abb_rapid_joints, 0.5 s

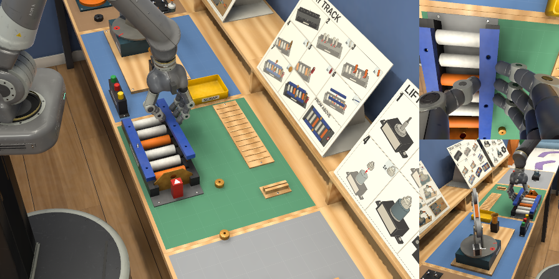R joints 5 17 19 129 -19 38 -9, 464 90 101, 4 2 -100, 94 33 4, 20, tips 0 -26 175, 30 18 178, 0 18 178, -30 18 178. Torso joints 732. Base. Camera 489 -1245 1238, 5 73 -68, 100 -6 1
MoveAbsJ [4.8,16.9,18.5,129.1,-18.8,38.0,-8.6], vmax, fine, tool0;
g_MoveTo 20.1;
Set_thumb [0.0,-25.6,175.0];
Set_index [30.3,17.7,177.8];
Set_middle [0.0,17.8,177.5];
Set_ring [-30.3,17.9,177.9];
Set_torso [732.0];
Set_base [0.0,0.0,0.0];

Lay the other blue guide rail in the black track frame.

MoveAbsJ [3.8,19.1,17.0,128.7,-19.8,35.8,-5.4], vmax, fine, tool0;
g_MoveTo 5.5;
Set_thumb [0.0,-3.8,166.2];
Set_index [30.3,6.6,174.1];
Set_middle [0.0,6.7,173.4];
Set_ring [-30.3,6.0,173.2];
